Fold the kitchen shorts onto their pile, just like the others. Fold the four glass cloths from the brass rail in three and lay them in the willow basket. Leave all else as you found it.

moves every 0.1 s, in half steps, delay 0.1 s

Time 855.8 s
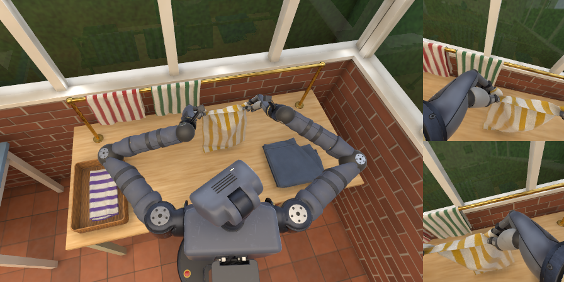C560 R546724424427567514520501598000t514540625i521550625m504547626r488547621l472549609e641707347 L497722413560567544559500419000t515459626i521446627m505450626r487453621l472451610e408714353

R491544541502500498500e483514522 L489544542500498502500
R491546539e479516525 L489544542
R493544541e481516522 L489544542498500502500
R493542541500500500500 L489544542
R491542541 L489544542
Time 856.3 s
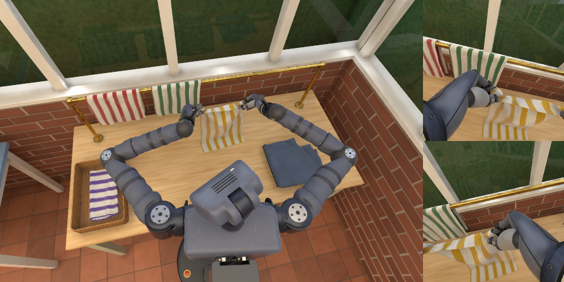C560 R544737437428568514520500598000t514540625i521550625m504547626r488547621l472549609e636711353 L494735426559568543559500420000t515459626i521446627m505450626r487453621l472451610e408720353

R489546546500500498500 L487546544
R489544546500500496500 L487546544498500502500e504516502
R495536525 L493538527e502506502
R502526500500502496500 L500526502498500502500
R512516464 L508514465
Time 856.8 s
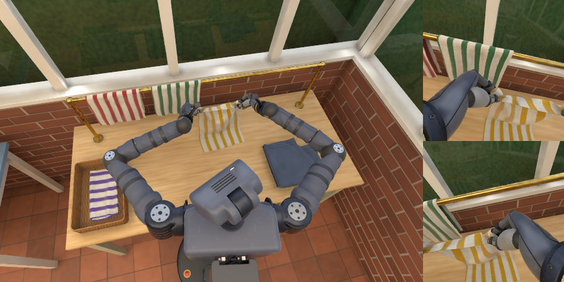C560 R542746444430570514520500598000t514540625i521550625m504547625r488547621l472549609e631715358 L492745433558570542559499419000t515459626i521446627m505450626r487453621l472451610e409724353

R517508438502500498500e534498468 L515508438500498502500
R516508432502500498500 L514510432498500504500
R513512438500500498500 L513514440
R512524448498498496500 L510524448
R511530454 L509530455498500502500
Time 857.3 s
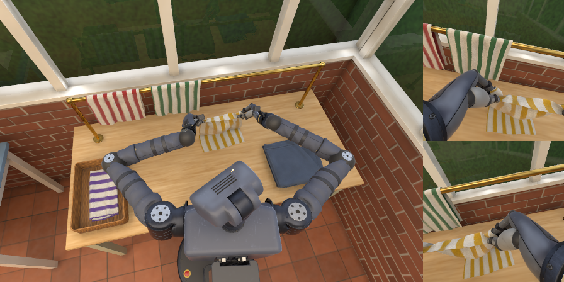C560 R546751427432572514519500598000t514540625i521550625m504547625r488547621l472549609e639716349 L496750416556571542559500420000t515459626i521446627m505450626r487453621l472451610e408727351

R511534454500498496500 L509534457497502504500e500510496
R511538454500498496500 L511538456e500512496
R511542456500498496500 L509542457498502502500e501518494
R511546458 L509548459498502502500
R509548461500498496500 L507550461498502502500
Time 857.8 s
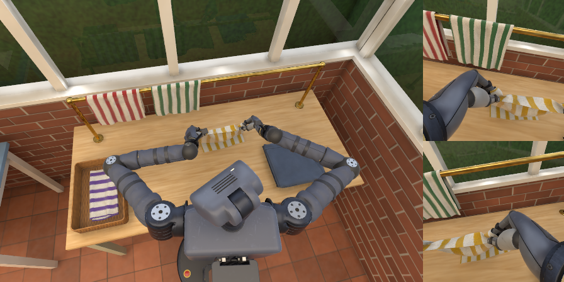C560 R548761416433573513519499598000t514540625i521550625m504547625r488547621l472549609e644721343 L498760405555573540558500419000t515459626i521446627m505450626r487453621l472451610e408732350

R509552461498498496500 L509552459496502502500
R511552460 L509550459
R509552461500498496500 L507550461498500504500e507526495
R509550461 L507550461498502504500e509524495
R511550460500498496500 L509550461498502504500e507528495
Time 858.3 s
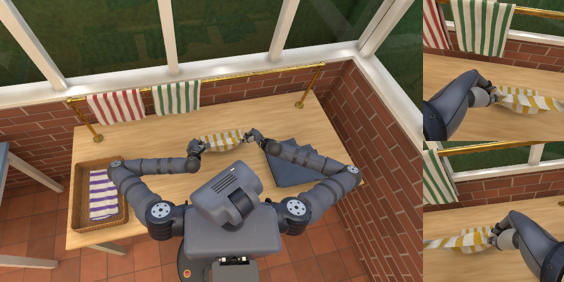C560 R551776405435575511517500599000t514540625i521550625m504547625r488547621l472549609e647726337 L501775394554576538557500418000t515459626i521446627m505450626r487453621l472451610e410740348

R511548458500498496500 L509548459496502502500e509530493
R511546458499498494500 L509544459497502504500e511530493
R509542457499498492500 L509544457497502506500e514526496
R511542456499496490500 L509542457495504509500
R511542456497496488500 L509540457493504509500
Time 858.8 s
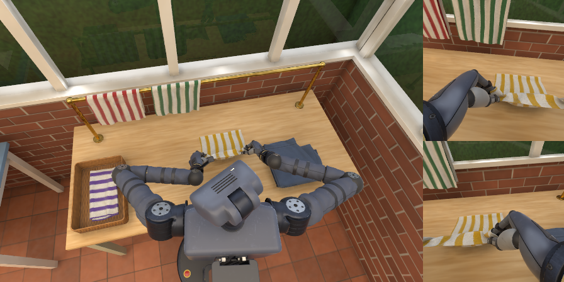C560 R553787394439579509515499599000t514540625i521550625m504547625r488547621l472549609e649730331 L503786383551579534555500417000t515459626i521446627m505450626r487453621l472451610e413747347

R511540458499496488500 L509540457493504511500
R511540458499496488500e503504490 L511542456493504511500
R511540456499496488500 L509542457493506511500
R511540458498494486500 L509542457493506511500
R511542458498494486500 L507542459493504511500e522524501
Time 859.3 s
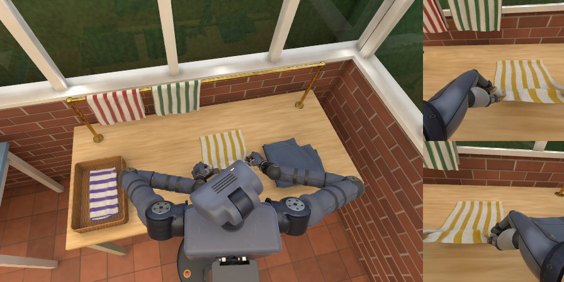C560 R555798382448585506510500599000t515540625i521550625m504547626r488547621l472549609e650733328 L506797371545585527552500414000t516459626i521446627m505450626r487453621l472451610e418755346

R511542458498494484500 L509544461492504513500e525522505
R509542461498494484500 L510544463492506515500e527522503
R508540467500494484500 L508540465492506515500e524520501
R509536471500496484500 L504536469492506513500
R508526479499496488500 L503528477493504511500
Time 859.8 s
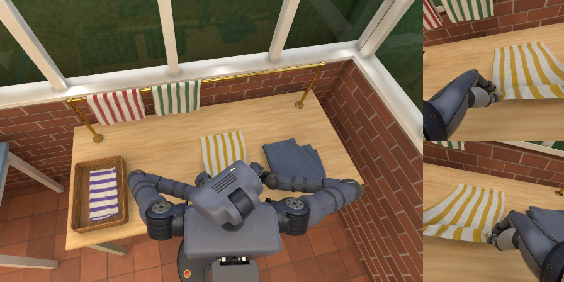C560 R557808372459591503505499600000t515540625i521550625m504547625r488547621l472549609e649737327 L509808361536591520548500412000t516459626i522446627m505450626r487453621l472451610e425761346

R506518485499498492500 L502520484495504509500
R505510495 L499510492
R504504500500500496500
hold
hold
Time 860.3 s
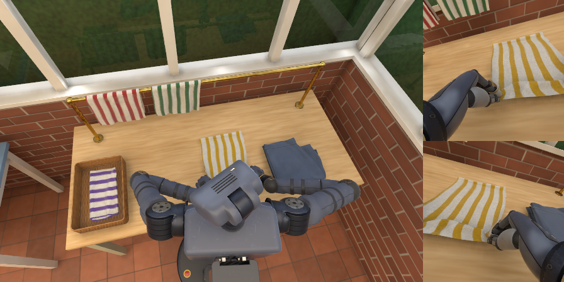C560 R558811370462592501504500600000t515540625i521550625m504547625r488547621l472549609e649738327 L509811359534593517546500411000t516459626i522446627m505451626r487453621l472451610e427762346

hold
R506502497501498492500 L498500496497502506500
R505504493500496484500 L499502492493504513500
R505504491500496482500 L501504490492504517500
R505504491500496480500 L501504490492504519500
R507504491500496480500 L501504490492504517500
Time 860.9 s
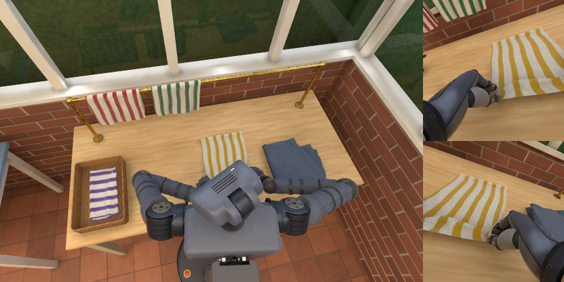C560 R558812368472596500501500600000t515540625i521550625m504547625r488547621l472549609e647739329 L510812357525596512544500410000t516459626i522446627m505451626r487453621l472451610e431764348

R507504493500496482500 L499504490492504517500
R508502497501496488500 Le514498512
Re497494508
L494500499
hold
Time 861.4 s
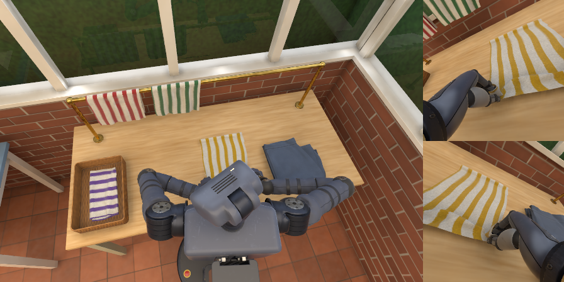C560 R559812366480598500499500600000t515540625i521550625m504547625r488547621l472549609e645740332 L510812355519598509542500409000t517459626i522446627m505451626r487453621l472451610e435764350

hold
hold
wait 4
R508500499t501520492i499489495m500497498r500501500 L495502495t500478492i498515494m500504497r500500501l500499500
R509500495t501508496i500500499m500507500r499509502l497509502 L495502491498502502500t499491497i499504499m499494500r499490502l497491502
R513502492500496496500t499486500i500521503m499524502r498528503l497521502 L492500487496506502500t498514500i500482501m499482501r498475502l498476502
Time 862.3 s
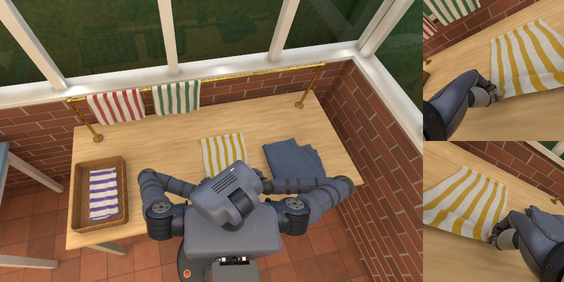C560 R559812366480598499499500600000t516541625i523551626m504546625r488547621l472550609e646740331 L510812355518598508542500409000t517459626i521446627m504451625r487452622l472451610e435764349

R515500492498492496500t499473500i499528500m500535502r499530501l499529501 L490500487494508503500t497528499i500476500m500470502r499471500l500469500
R513500492496488497500t499469500i499527499m500526500r500527499l503526498 L490500487494512501500t497531498i499474498m500476499r500476499
R513500492493486495500t500480499r501512497l504512499 L490500487494514501500t499521498m501487498r502488498
R517498494491482495500t500492499m500505498r501506498l502507498 L487498490492518501500t500508499i500493499m500493499r502493499l502494498
R520496498492480497500 L483496490490520501500m500496500
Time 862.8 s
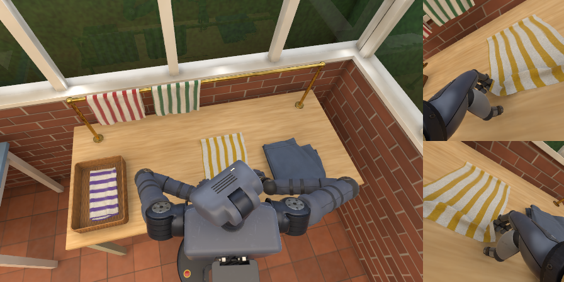C560 R563812363484598493487505599055t515511624i522582626m504581626r487582622l473582610e649735329 L507812351517598500531495405054t515489624i520418625m504421625r487419622l472418610e430761349

R522494501491478495500 L479492492490522499500
R523490505489478495500 L477490495488522499500l500499500
R515482508492482497500 L482482498492518499500e466460506
R507474509496488497500 L488474503494512501500
R505464511496490497500 L489464509494510501500
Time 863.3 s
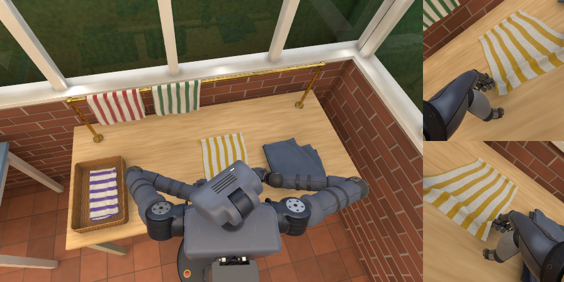C560 R568809364490598484471513595057t515511624i522583626m504583625r487583621l472585609e652727326 L502808349516598490514487402056t515489624i521418626m504418625r488417622l472415609e420752350

R504458518496490497500 L490458515494512501500
R501466524498490498500 L491466523496512500500
R495478529500494498500 L496478533500510502500
R492488535504502498500e491494525 L502490546504504503500
R491496539508508499500 L511496555506500503500
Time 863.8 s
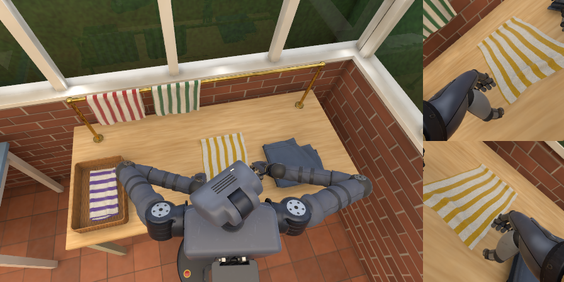C560 R568801371493598482466514593057t515511624i522583626m504583625r487583621l472585609e651723329 L501801357514598487506486401056t515489624i521418626m504418625r488417622l472415609e416744352

R487498542510510501500 L516498563508498503500e519486522
R485500540510512499500 L518498564511498505500e523486525
R485500540512514499500 L517500560511500505500
R480504539514514500500 L514504553513500505500
R478508533514514500500 L509508541515498504500
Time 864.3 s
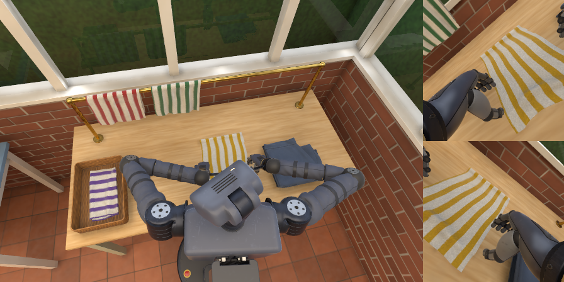C560 R565801381492599492476506597057t515511624i522583626m504583625r487583621l472585609e647727337 L505801372510599494507494400056t515489624i521418626m504418625r488417622l472415609e422741357

R477512525514514498500 L508512531513498505500
R482512518512510499500 L507512523511498505500
R487508512508508499500 L504510516
R493504505504504500500 L503506508504500502500
L500502502
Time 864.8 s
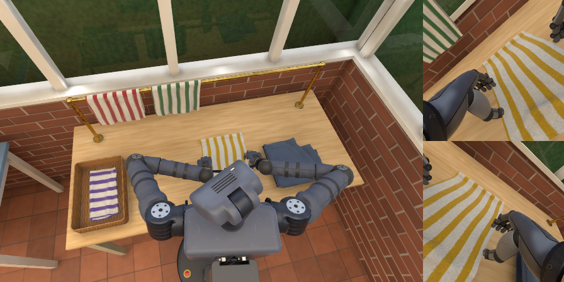C560 R560804387493600502485497599057t515511624i522583626m504583625r487583621l472585609e642733342 L506804379507600504508503400056t515489624i521418626m504418625r488417622l472415609e425743358

R500500500
hold
hold
hold
R498504502 L500502502
R497508504 L498508504500498500500
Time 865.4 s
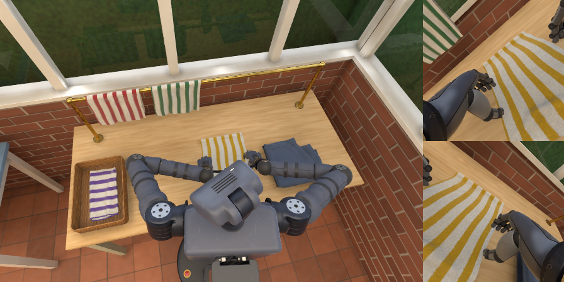C560 R560804388493600502485496599057t515511624i522583626m504583625r487583621l472585609e642733342 L506804379507600504508504400056t515489624i521418626m504418625r488417622l472415609e425743358

R497514506 L499514508
R495518509500502500500 L499518510500498500500e504502502
R495522509 L499520510500498500500e504502502
R495524509500502500500 L499524508500496500500e504508500
R497526504 L498526504
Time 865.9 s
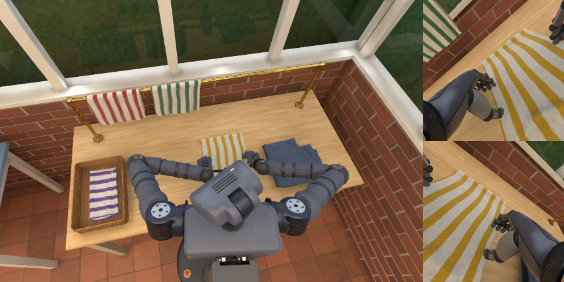C560 R558810390493600502487497599057t515511624i522583626m504583625r487583621l472585609e640736344 L506810382506600504511503401056t515489624i521418626m504418625r488417622l472415609e426745358

R498526500 L500526502500498500500
R500524500e493508505 L502524500
R500520500 L502522500
R500516500 L500516500
R500510500 L498510500
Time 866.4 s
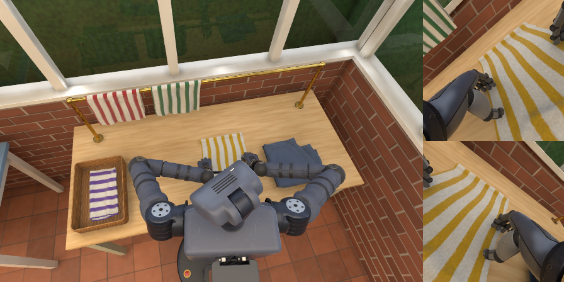C560 R558816390493600502487497599057t515511624i522583626m504583625r487583621l472585609e638738344 L506815382506600504512503401056t515489624i521418626m504418625r488417622l472415609e427748357

R500506500
L500502500
hold
hold
R500502502t500505501i499496500m500496501r500496500l500494500 L500502502t500496500i500504500m500504500r500504500l500505500
R500504504t500506501i499495500r500495500 Lt500495500m500505500r500505500
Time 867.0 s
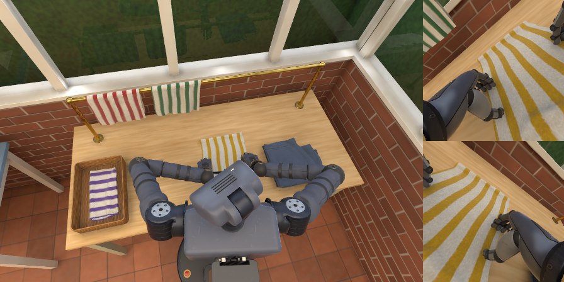C560 R558816390493600502487497599056t515511624i521582626m504582625r487583621l472583609e638738344 L506816382506600504512503401055t515489624i521418626m504419625r488418622l472416609e427748357

R501504506t500506500i500495500m500495500r500495500l500494500 L498502504i500505500m500505500r500505500l500505500
R501504506i500495500m500494500r500495500l500494500 L499502508t500495500i500505500m500505500r500505500l500505500
R499504508i500494500m500494500r500495500l500494500 L499502510i500506500m500505500r500505500l500505500
R499504508t499504500i500494500m500495500r500495500l500494500 L499502508t500496500i500506500m500505500r500505500l500505500
R499504508t499505500i500494500m500494500r500495500l500494500 L499502508t500496500i500507500m500505500r500505500l500505500
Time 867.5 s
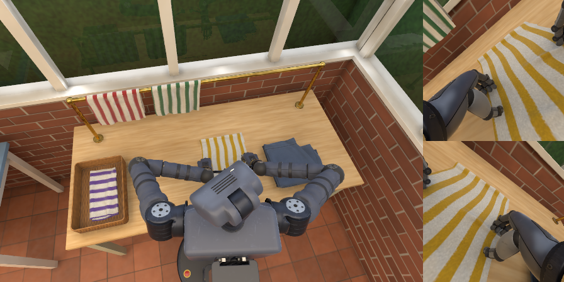C560 R558816391493600502487497599043t515515624i521573626m504573625r487574621l472573609e638738345 L506816383506600504511503401041t515484624i521427626m504427625r488426622l472425609e427748357

R499504506i500494500m500495500r500495500l500495500 L497502508502500500500t500495500i500507500m500505500r500505500l500505500
R499504506t500505500i500494500m500495500r500495500l500495500 L497502508t500495500i500507500m500505500r500505500l500505500
R499504508502502500500t500505500i500494500m500495500r500495500l500495500 L499502508t500495500i500507500m500505500r500505500l500505500
R501504508t500506500i500494500m500495500r500495500l501495500 L499502508502500502500t500495500i500507500m500505500r500505500l500505500
R501504506502500500500t500506500i500494500m500495500r500495500l501495500 L499502508t500494500i500507500m500506500r500505500l500505500
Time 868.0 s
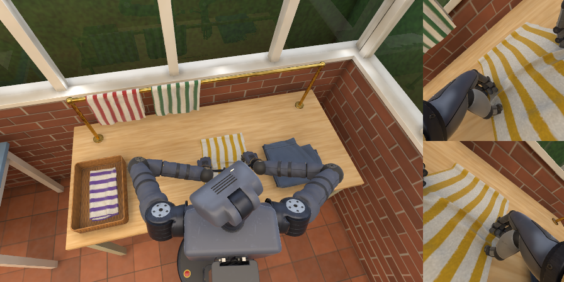C560 R558816393493600503487496599028t515521625i521563626m504565625r487566621l472564609e637739346 L506816385506600505511504401026t515478625i521439626m504436626r488435622l472434609e427748357

R501504508t500506500i500493500m500495500r500495500l500495500 L499502508504500500500t500494500i500507500m500506500r500505500l500505500
R499504508502500500500t500506500i500493500m500495500r500495500l500496500 L499504508t500494500i500507500m500506500r500505500l500505500
R499504508t500506500i500493500m500495500r500495500l500496500 L499504508t500494500i500507500m500506500r500505500l500505500e504496503
R499506506502500502500t500507500i500493500m500494500r500495500l500496500 L499504508504498502500t500493500i500508499m500506500r500505500l500505500
R501506508504500502500t500507500i500492499m500494500r500495500l500496500 L499504508t500493500i500508498m500506500r500505500l501505500
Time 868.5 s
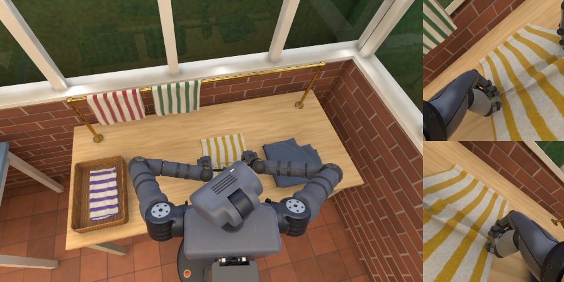C560 R557816395492600504487495599014t515528625i521555626m504558626r487559621l472558609e636739346 L506816387506600507512506401010t515471625i521448626m504444626r488442622l472441609e427747358

R501506508t500507500i500492498m500494500r500495500l500495500 L499504508504500502500t500493499m500506499r500505500l501505500
R501506508504500500500t500507500m500494500r500495500l500495500 L497504508506500501500t500492499m500506499r500505500l500505500
R501506506506500499500t499507500m500494500r500495500l500495500 L497504508t501492499m500506499r500505500l500505500
R501506506506502499500t499504499i500499500m500496499r500494500l500495500 L499504506t501496499m500500499r500507500l500506500
R502506504504502500500t501517494i499491496m501495497r500494500 L499504506502500500500t502484495i499509496m500503498
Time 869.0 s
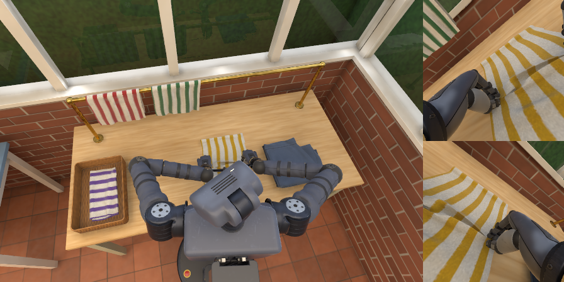C560 R557815396492599508487491599002t516533626i521550625m504551626r487551622l472551609e636740346 L505815388506599510512510401000t514467625i521452625m504451625r488450622l472449609e428748358

R502508504t503530488i498484493m501492495 Lt504471488i498515493m501507496
Rt504539481i497479489m501490494 L498504504t505463482i497520490m501510495
hold
R502506502
R502506502500500500500
hold
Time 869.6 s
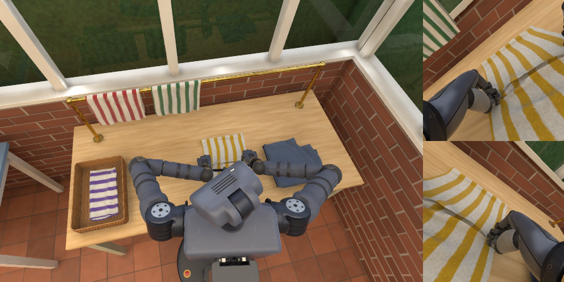C560 R557815397492599509487490599000t515535625i521550625m503549625r487546622l472549609e636740345 L505816389506599511512510401000t514464624i521452625m504451625r488453622l472451609e428748357

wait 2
R502502502 L498500502
R502496502 L498494500
R502488502502500500500 L498486500
R502480500 L498480500502500502500
R502474500e506484501 L500474500
